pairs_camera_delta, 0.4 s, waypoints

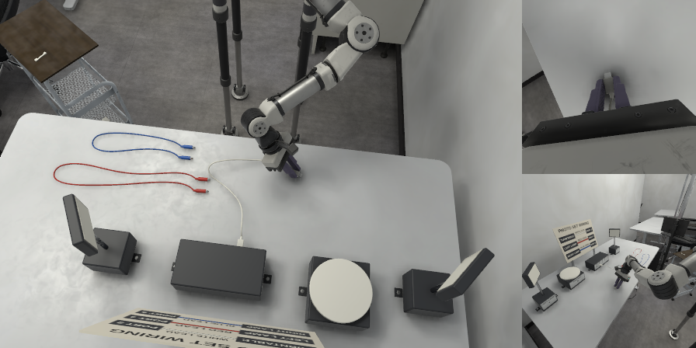R 102 -9 1209, 53 58 63, -41 82 -40, 17. Base. Camera 1089, 1 -45 -89

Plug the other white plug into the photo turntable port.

position x=+0 y=+0 z=+0 rotation rx=-0.2 ry=-0.1 rz=+0.0 grip=-9 | base forward=+0 left=+0 turn_left=+0.0
